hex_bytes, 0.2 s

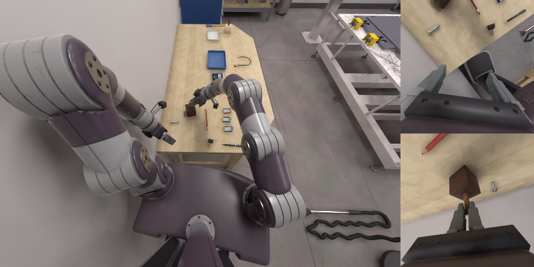R -49 684 565, -61 77 19, -31 -1 -95, 12. L -159 585 297, 25 96 11, 69 -10 -71, 94. Camera 792, 0 89 46, 100 0 0

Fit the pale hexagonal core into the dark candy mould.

84380285D800800800FF5800800800800800800000
